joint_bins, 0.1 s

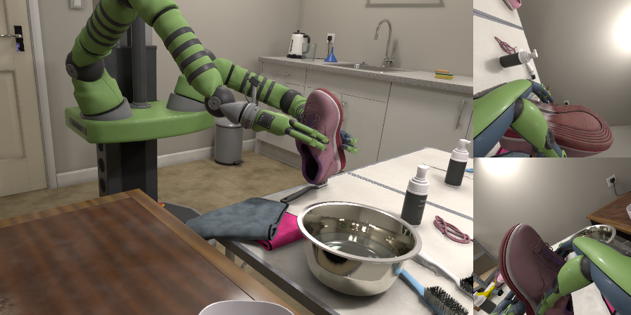R joints -19 53 -10 93 -24 -33 75, 806 68 889, 32 85 -43, 95 -32 7, 78, tips 14 -4 146, 23 89 143, 6 88 144. L joints 53 93 79 92 -32 -4 34, 810 107 905, 30 -92 26, -93 -23 28, 117, tips 15 25 142, 23 -106 144, 6 -107 143. Torso joints 364. Camera 1387 -665 1142, -72 61 -32, 63 78 6

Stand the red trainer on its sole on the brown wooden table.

125 124 122 133 128 124 117 135 128 128 128 128 128 128 128 128 128 131 129 129 129 128 130 127 241 128 128 128 128 128 128 128 128 128 128
